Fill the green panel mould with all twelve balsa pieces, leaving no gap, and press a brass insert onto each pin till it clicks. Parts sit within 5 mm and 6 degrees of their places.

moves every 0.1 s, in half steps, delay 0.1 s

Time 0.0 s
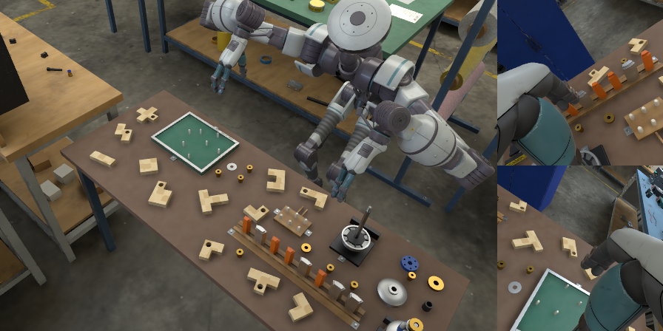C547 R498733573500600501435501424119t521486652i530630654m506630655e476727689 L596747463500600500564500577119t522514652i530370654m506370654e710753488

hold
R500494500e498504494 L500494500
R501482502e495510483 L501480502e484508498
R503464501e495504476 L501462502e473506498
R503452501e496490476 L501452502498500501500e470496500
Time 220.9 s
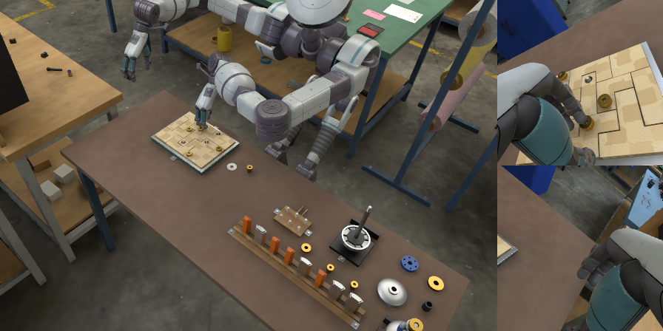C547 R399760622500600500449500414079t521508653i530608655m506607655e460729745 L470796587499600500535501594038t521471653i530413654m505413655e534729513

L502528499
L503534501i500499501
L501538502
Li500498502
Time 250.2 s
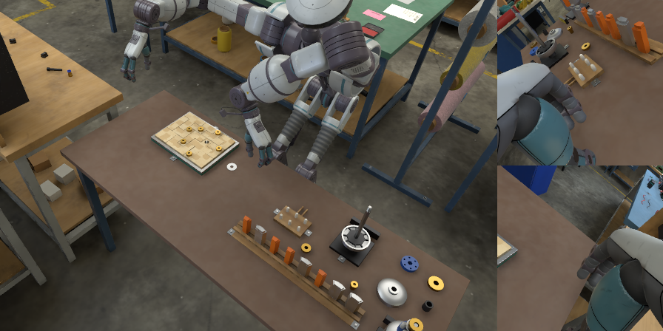C547 R399760621500600500450500414079t521508653i530608655m506607655e460729745 L528783516500600498434502575042t521473654i529410655m506411655e583652505

L576496385498484501500e605502457
L576498385500484500500e602504465
L577500382500486500500e601508467
L578500379500486500500e611528459
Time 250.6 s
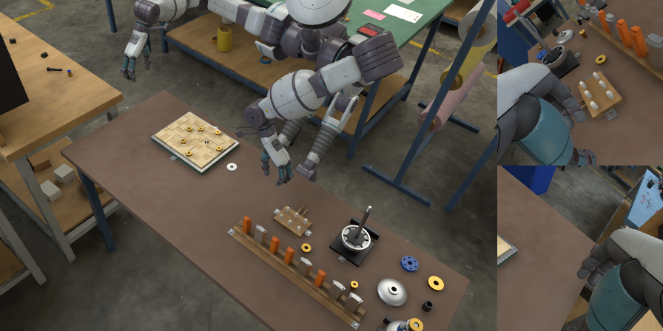C547 R399760622500600500449500414079t521508653i530608655m506607655e460729745 L544783492500600498426501568042t521473654i529410655m506411655e605653496

L577500382498486501500e624552449
L575502383497486499500e624568449
L574504385497486499500e625584451
L571504384498486501500e634606453
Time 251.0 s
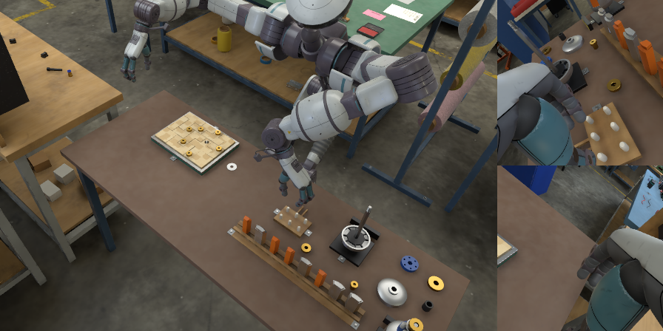C547 R399760621500600500450500414079t521508653i530608655m506607655e460729745 L559783469500600499420501560042t521473654i529410655m506411655e630666486

L573506383498486501500e632626459
L576508380500486500500e622634470
L575508378498486501500e607628482
L575508378498486501500e588612492
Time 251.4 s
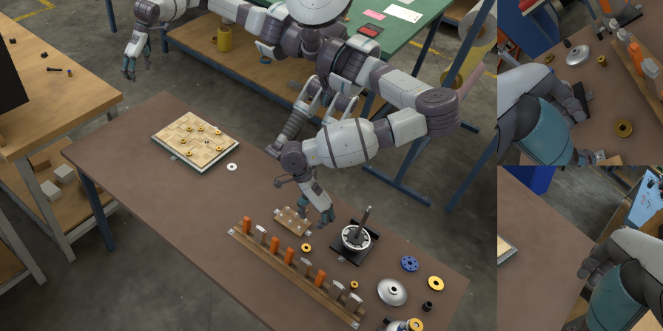C547 R399760621500600500449500414079t521508653i530608655m506607655e460729745 L575785446500600500414500552042t521473654i529411655m506411655e655691480

L576510380498486501500e563578500
L576512380498484501500e538542504
L575514383498486501500e523522503
L567516390498488501500e511520500
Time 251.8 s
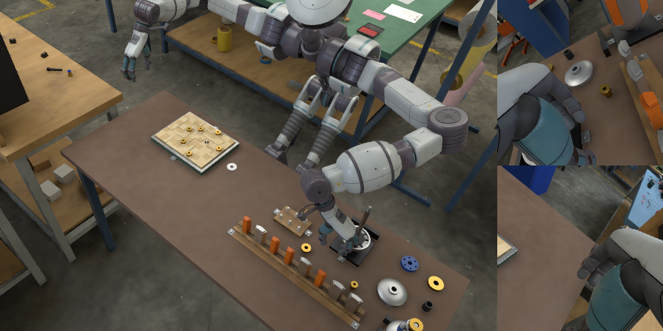C547 R399760622500600500449500414079t521508653i530608655m506607655e460729745 L591788422500600501409500542042t521473654i529411655m506411655e665702480

L560520400496488500500
L549524415496490500500e500530496
L537524433498492501500e498530494
L523522456498496501500
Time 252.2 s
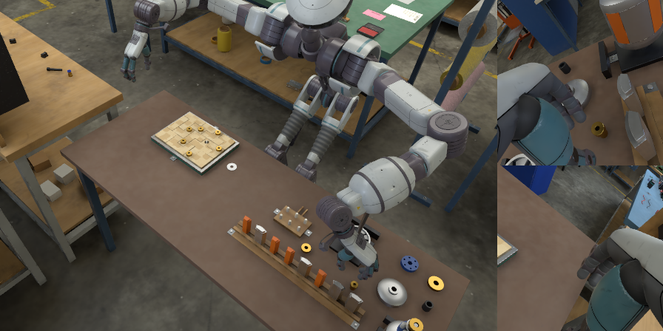C547 R399760621500600500449500414079t521508653i530608655m506607655e460729745 L603792405500600501407500536042t521473654i529411655m506411655e666708480

L509518475
L499512492
hold
hold
